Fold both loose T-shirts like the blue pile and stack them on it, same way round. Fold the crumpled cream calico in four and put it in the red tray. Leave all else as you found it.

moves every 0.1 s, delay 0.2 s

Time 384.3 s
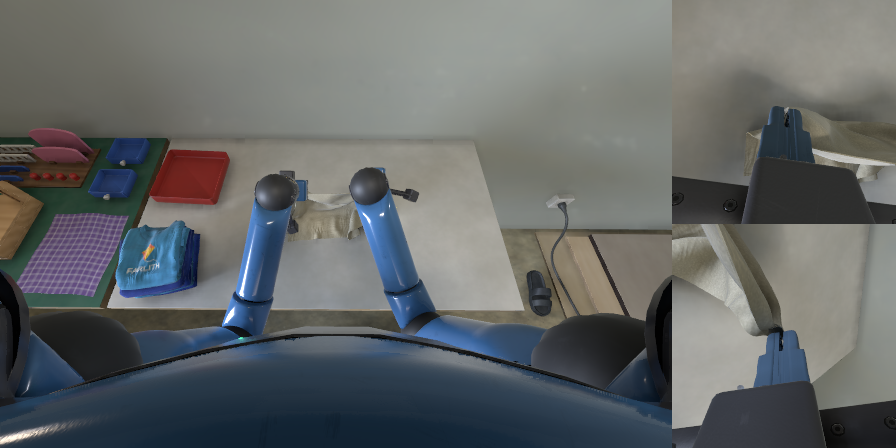C562 R528662363522581554501445583002e544651265 L470662364501579561600500498002e449652260

R501519519499500500500 L501520519498500500500
R500519519499500500500 L501519520
R500519520499500500500 L500519520
R500518521499500500500 L500518520499500500500
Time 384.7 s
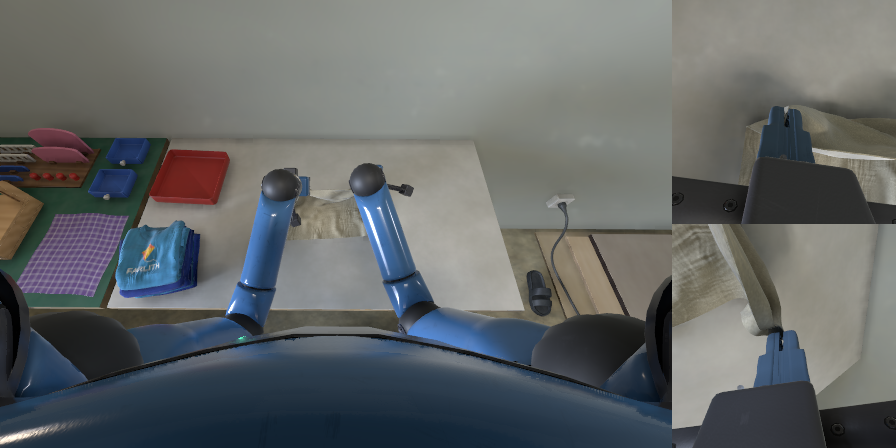C562 R528670370522582552502446584002e543650270 L470670371501581559600500498002e450652264

R500518521499500500500 L500518520
R500517521499499500500 L500517521499500500500
R501516522499499500500 L500516522
R500515523 L500515522
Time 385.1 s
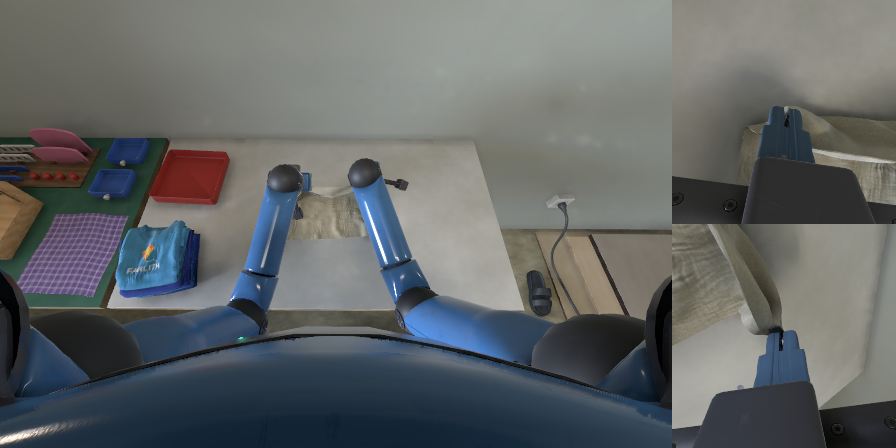C562 R529680381522583551502448585002e542647276 L470680381501582558600500498002e451650271

R500514523 L501514523
R500513523 L501513523
R500510519 L500510519
R500506514 L500506514
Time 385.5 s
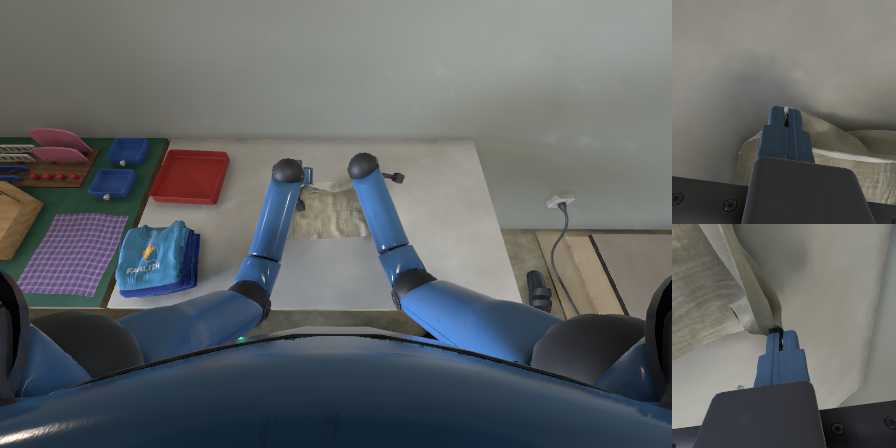C562 R529687391522584550501448586002e540644284 L470687392501582557600500498002e452647279

R500502507 L500502507
hold
hold
L500500499
